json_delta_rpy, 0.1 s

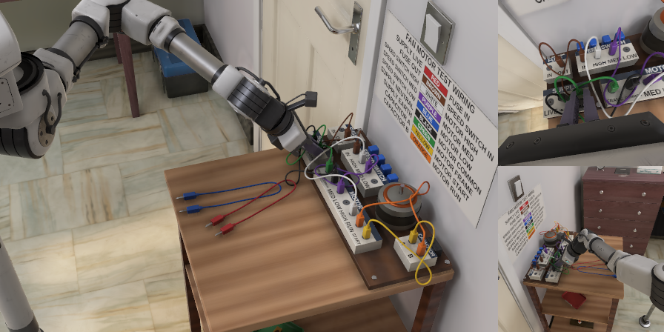R 794 -146 878, 64 -20 -74, -30 -95 0, 10. Base. Camera 80 -944 1802, 41 61 -68, 83 -56 -1

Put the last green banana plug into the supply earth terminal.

{"arm": {"grip": 0.23}}
